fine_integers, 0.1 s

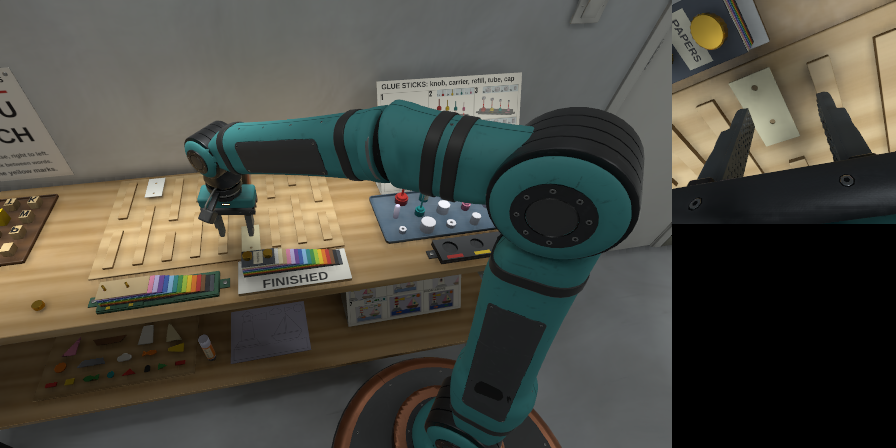R 521 393 845, 4 -1 -100, 23 97 0, 54. Camera -89 344 1448, 67 -21 -71, -27 -96 2
52145,39302,84529,3597,30793,-52,5430

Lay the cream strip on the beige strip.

52968,36824,82286,1404,31376,-59,5430
